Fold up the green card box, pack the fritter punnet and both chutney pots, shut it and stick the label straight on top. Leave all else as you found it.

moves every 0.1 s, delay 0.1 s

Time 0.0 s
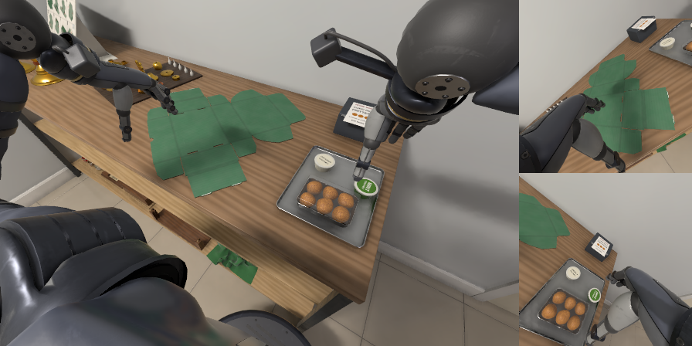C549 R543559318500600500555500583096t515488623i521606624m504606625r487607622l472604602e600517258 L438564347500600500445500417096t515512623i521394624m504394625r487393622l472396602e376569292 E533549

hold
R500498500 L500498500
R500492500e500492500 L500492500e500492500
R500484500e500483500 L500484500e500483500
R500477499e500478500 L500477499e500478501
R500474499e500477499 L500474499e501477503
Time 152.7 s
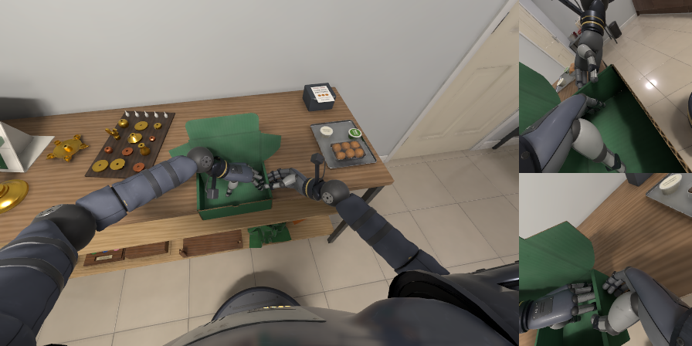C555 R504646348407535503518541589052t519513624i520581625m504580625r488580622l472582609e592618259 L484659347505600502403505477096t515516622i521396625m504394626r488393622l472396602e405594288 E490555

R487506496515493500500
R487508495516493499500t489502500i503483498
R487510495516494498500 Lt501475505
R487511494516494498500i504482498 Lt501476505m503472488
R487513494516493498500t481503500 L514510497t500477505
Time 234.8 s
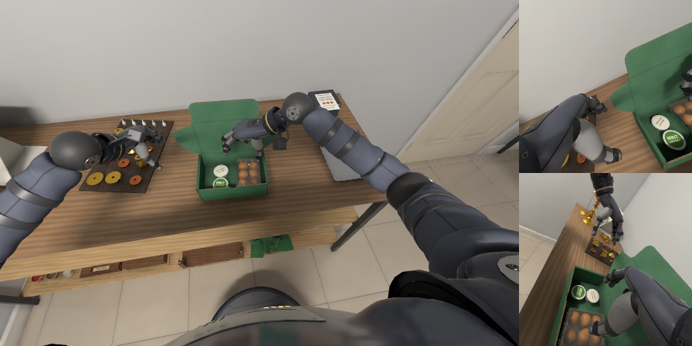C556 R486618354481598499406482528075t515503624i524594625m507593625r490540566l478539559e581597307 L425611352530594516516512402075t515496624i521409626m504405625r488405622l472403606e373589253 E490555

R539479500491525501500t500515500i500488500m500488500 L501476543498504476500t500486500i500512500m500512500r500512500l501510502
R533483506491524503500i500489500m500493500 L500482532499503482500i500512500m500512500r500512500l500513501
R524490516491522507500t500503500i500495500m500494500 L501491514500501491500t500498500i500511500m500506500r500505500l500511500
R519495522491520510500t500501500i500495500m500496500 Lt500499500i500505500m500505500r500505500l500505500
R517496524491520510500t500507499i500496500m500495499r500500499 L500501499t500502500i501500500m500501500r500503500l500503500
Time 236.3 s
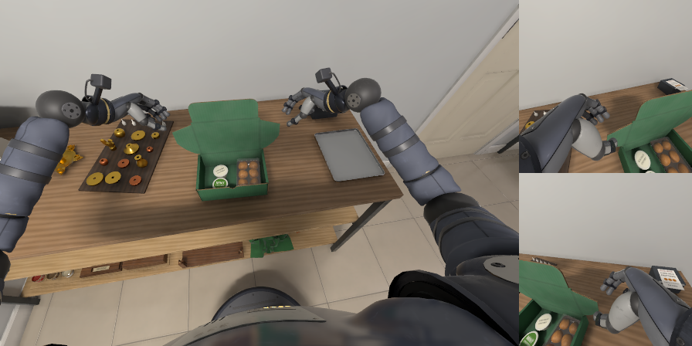C556 R519605380438578497492497600040t515519624i524575625m506574625r490540566l479539560e595598296 L427601370561578511513504401040t515480624i521425626m504425625r488425622l473423609e380589266 E490555

hold
hold
hold
R499500500
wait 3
Le503503500
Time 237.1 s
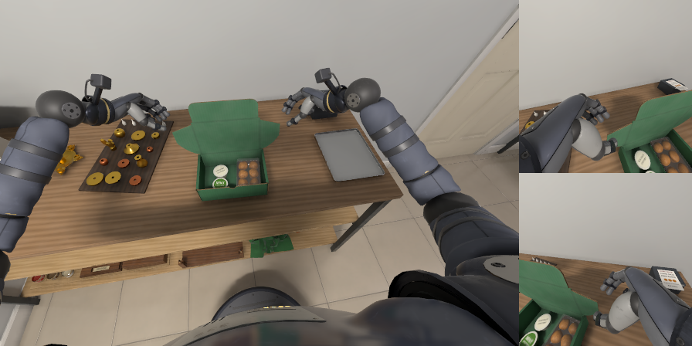C556 R519605380438579497492497600040t515519624i524575625m506574625r490540566l479539560e595598296 L427601370561578511513504401040t515480624i521425626m504425625r488425622l473423609e380589266 E490555

Le509510502
Le514516503
R500500500 Le515517503
hold
hold
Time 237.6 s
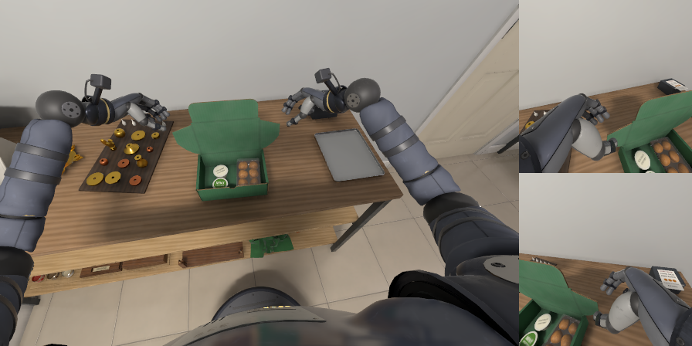C556 R519605380438579497492497600040t515519624i524575625m506574625r490540566l479539560e595598296 L427601370561578511513504401040t515480624i521425626m504425625r488425622l473423609e384595267 E490555

hold
R494509502500499500500 L504510502499501501500
R488520504499497500500 L510520505
R486525504499497500500 L513525506499501500500
R486524503500498500500 L512525505499501499500
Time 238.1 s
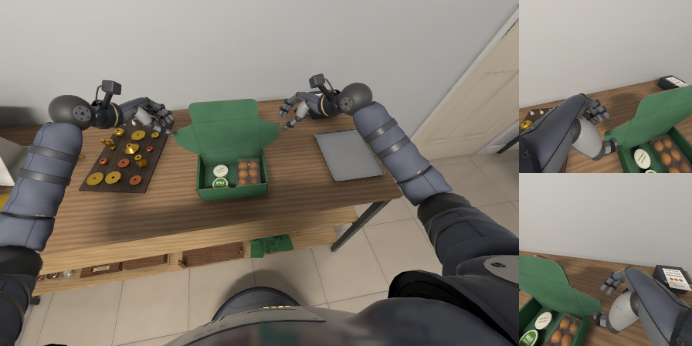C556 R515610381438579495489498599040t515519624i524575625m506574625r490540566l479539560e593599297 L429606371561579510512503401040t515480624i521425626m504425625r488425622l473423609e387596268 E490555

R486525500 L512525503
R488523499500499500500 L512522501
R493514499 L508513500
R498504500 L503505500
hold
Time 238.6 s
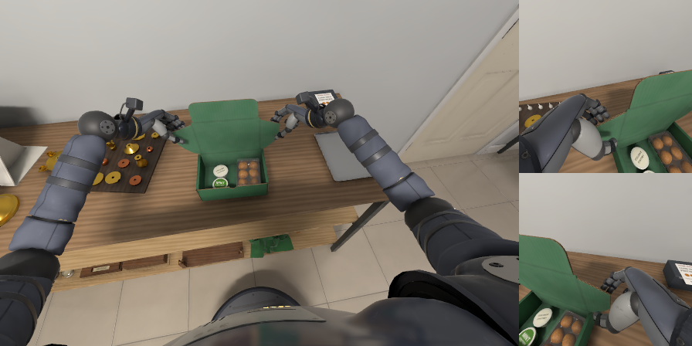C556 R510621381438579494487498599040t515519624i524575625m506574625r490540566l479539560e588604296 L435617372561579508511502401040t515480624i521425626m504425625r488425622l473423609e391601268 E490555

R500500499
hold
hold
L500499500
L500498500
hold
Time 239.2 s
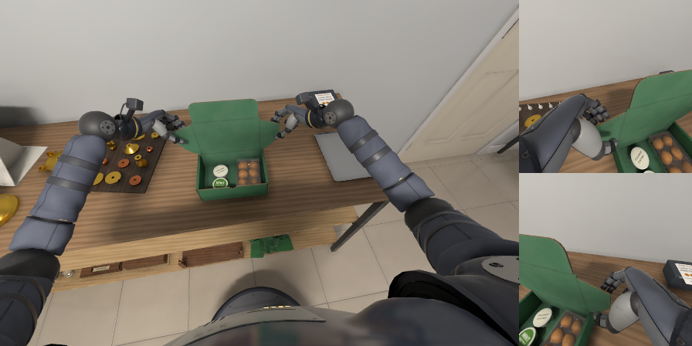C556 R510621381438579494487498599040t515519624i524575625m506574625r490540566l479539560e588604296 L435617372561579508511502401040t515480624i521425626m504425625r488425622l473423609e391601268 E490555

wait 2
Rt500505500i500495500m500496500 Lt500496501i500506500m500505500r500505500l500505500
hold
Ri500495500m500496500 Li500506500m500505500r500505500l500505500
Rt500504500i500495500m500496500 Lt500495500i500506500m500505500r500505500l500505500
Ri500495500m500496500 Lt500495500i500506500m500505500r500505500l500505500
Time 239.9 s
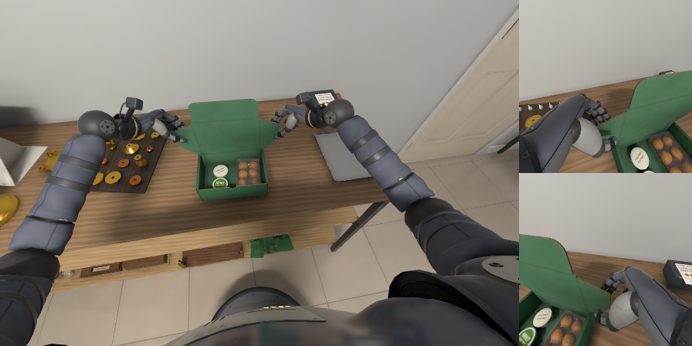C556 R510621381438579494487498599031t515524624i524570625m506571625r490540566l479539560e588604296 L435616372561579509511502401031t515476625i521431626m504430625r488429622l473428609e391601268 E490555

Rt500503500i500495500m500496500 Lt500495500i500507500m500506500r500505500l500505500
Rt500503500i500495500m500496500 Lt499495500i500507500m500506500r500505500l500505500
Rt500503500i500495500m500496500 Lt499495500i500507500m500506500r500505500l500505500
Rt500503500i500495500m500496500 Lt500494500i500507500m500506500r500505500l500505500
Rt500504500i500495500m500496500 Lt500494500i500507500m500506500r500505500l500505500
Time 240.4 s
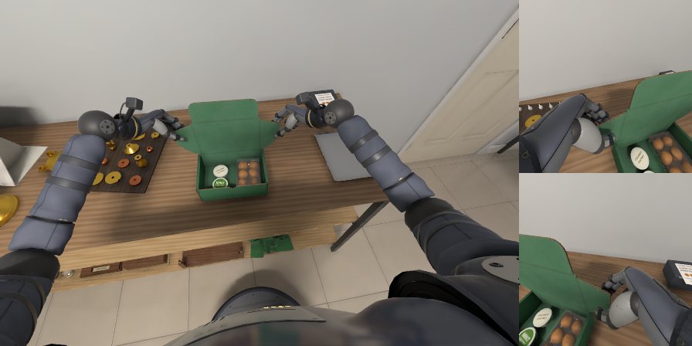C556 R510621381438579494487498599021t515528624i524562625m506565625r490540566l479539560e588604296 L435616372561579508511502401015t515469625i521441626m504439626r488437622l472436609e391601268 E490555

Ri500495500m500496500 Lt500494499i500507499m500506499r500505500l500505500
Rt499504500i500495500m500495500 Lt500494500i500501499m500506500r500505500l500505500
Rt499504500i500495500m500495500 Lt500495500m500505500r500505500l500505500
Rt500504500i500494500m500495500 Lt501494498i499506498m500501499r500509500l500509500
Rt500504500m500495500 Lt502479490i499515495m500505496
